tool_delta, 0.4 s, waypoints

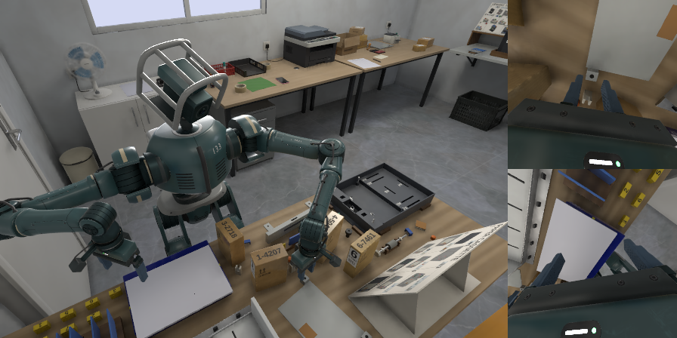R -367 685 445, 0 100 0, -95 0 32, 110. L 156 834 527, 1 100 0, -78 1 -63, 35. Base. Camera 1673, -1 61 79, 100 2 0

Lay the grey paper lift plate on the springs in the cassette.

R500500500 L499499542499500500500 B500500500
